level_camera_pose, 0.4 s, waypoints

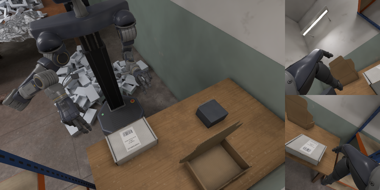R -314 593 322, 24 97 0, 44 -11 -89, 96, tips 15 -12 123, 24 104 125, 6 106 125, -10 40 66, -21 39 59. L -28 610 502, 43 41 -81, -19 91 36, 96, tips 15 12 123, 24 -102 126, 7 -106 126, -10 -40 66, -22 -39 59. Base. Camera 1643, -6 79 61, 100 8 0
R422648331524597500544489411096t500500500i500500500m500500500r500500500l500500500 L493652375543541419481591536096t500500500i500500500m500500500r500500500l500500500 B500500500

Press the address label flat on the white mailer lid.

done
